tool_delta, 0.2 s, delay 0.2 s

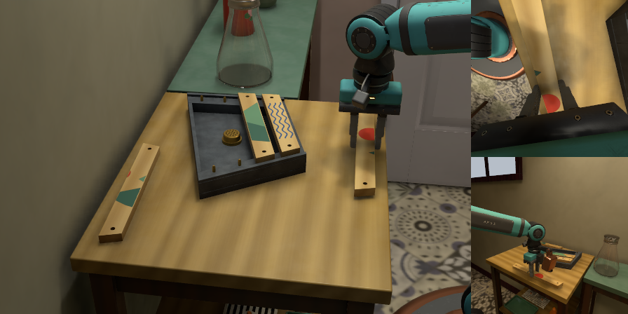R 238 653 1074, 0 100 1, -99 0 17, 35. Camera 679, -1 54 84, 100 2 0

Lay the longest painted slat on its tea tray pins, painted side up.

R501512431500501499465
